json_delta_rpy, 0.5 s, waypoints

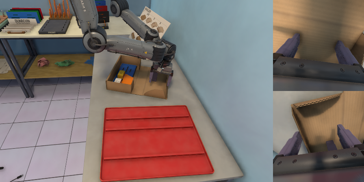R 408 -144 65, -5 1 -100, -99 14 5, 94. L 394 -11 15, 0 0 -100, 14 99 0, 94. Base. Camera 293 -921 657, -1 75 -66, 100 6 5

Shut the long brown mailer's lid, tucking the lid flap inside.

{"right": {"position": {"x": 38.9, "y": -6.3, "z": 19.7}, "rotation": {"roll": -0.6, "pitch": -0.4, "yaw": -22.7}}, "left": {"position": {"x": -56.7, "y": 18.5, "z": 72.8}, "rotation": {"roll": -0.3, "pitch": -2.8, "yaw": 0.0}}, "base": {"forward": -0.1, "left": -0.1, "turn_left": 0.0}}
